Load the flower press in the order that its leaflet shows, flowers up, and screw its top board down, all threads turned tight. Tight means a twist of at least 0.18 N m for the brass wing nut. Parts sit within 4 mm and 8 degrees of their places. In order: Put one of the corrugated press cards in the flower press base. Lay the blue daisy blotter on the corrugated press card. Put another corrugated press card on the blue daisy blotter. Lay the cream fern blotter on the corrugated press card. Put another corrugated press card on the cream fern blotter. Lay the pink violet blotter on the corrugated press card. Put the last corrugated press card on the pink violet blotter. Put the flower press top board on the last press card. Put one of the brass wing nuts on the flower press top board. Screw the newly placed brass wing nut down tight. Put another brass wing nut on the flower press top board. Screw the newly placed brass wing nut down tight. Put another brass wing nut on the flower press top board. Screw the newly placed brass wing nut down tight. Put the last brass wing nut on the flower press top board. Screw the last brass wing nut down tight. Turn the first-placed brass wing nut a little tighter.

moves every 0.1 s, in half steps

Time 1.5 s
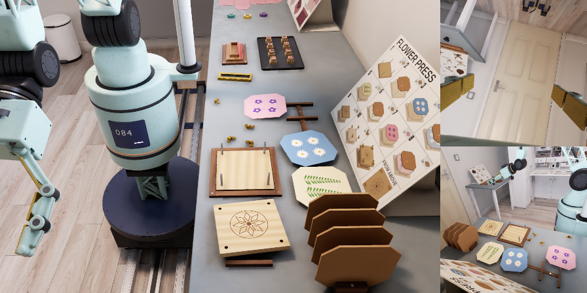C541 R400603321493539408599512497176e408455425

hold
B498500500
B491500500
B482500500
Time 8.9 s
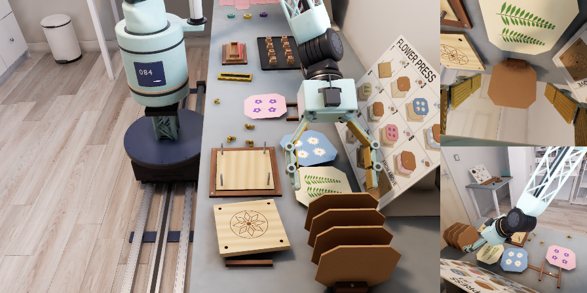C541 R556642382499555416600500499152e505507512

R502532449
R499524455498500498500
R499520464
R501516473
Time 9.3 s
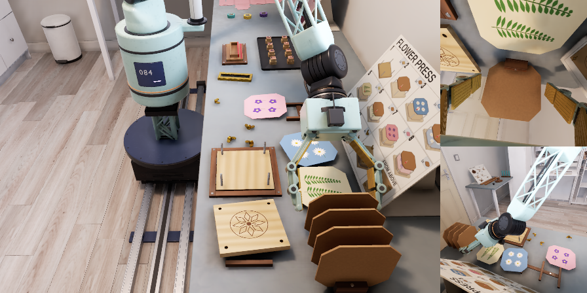C541 R556648373498555417600500498152e506516505

R501508485
R501504494
hold
R500500498
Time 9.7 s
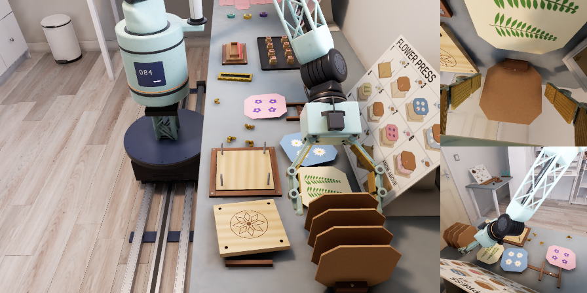C541 R556649371498555416600500498152e506517504

hold
R500500500500498500479
R500500500
hold
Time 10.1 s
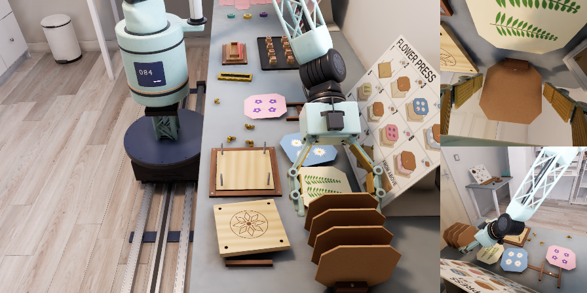C541 R556649370499555416600500499140e505517504

hold
hold
hold
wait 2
R500478500498500502500
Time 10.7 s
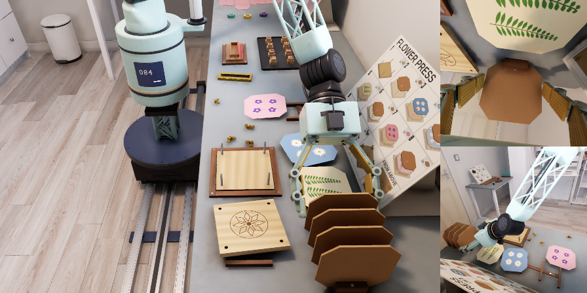C541 R556649370499554416600500499139e505517504

R498456502499496504500
R493448507502490512500
R488458511506484519500
R486470513505480525500
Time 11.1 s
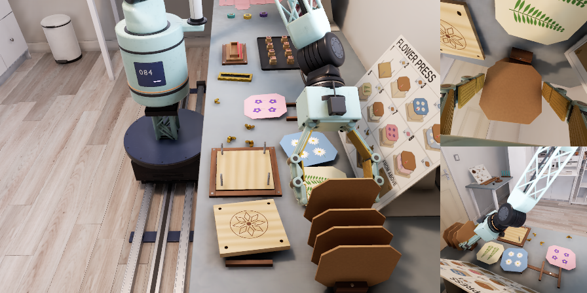C541 R555640372501555416599509506139e502509507

R483476516504480530500
R483484518504478530500
R481486518506478529500
R479488518506478529500
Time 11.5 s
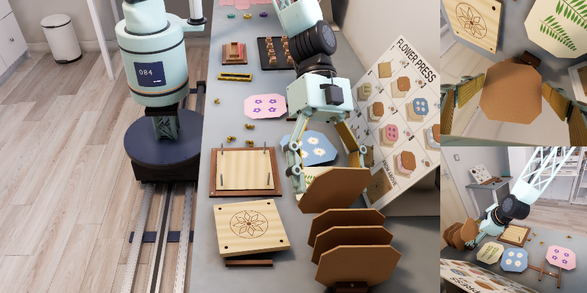C541 R550635376502558418591533526139e498503509

R480488520506478529500
R480490522506478529500
R480492520506478529500
R478494521506478529500
